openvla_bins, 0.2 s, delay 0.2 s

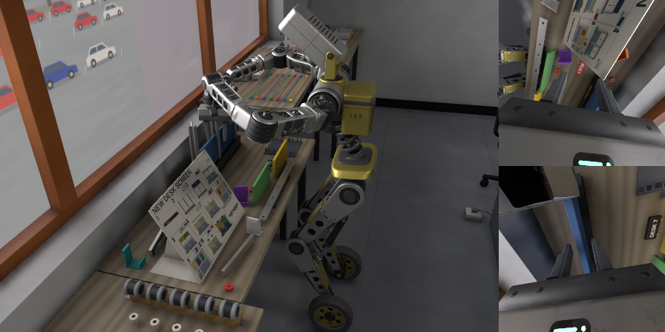R -109 -216 2157, 4 87 49, 95 12 -29, 34. L -120 -108 1668, 4 87 49, -99 -5 17, 50. Base. Camera 1055, -4 -87 -50

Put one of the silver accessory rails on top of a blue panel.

149 102 120 143 115 112 80 136 162 117 125 66 93 117 128 128 128
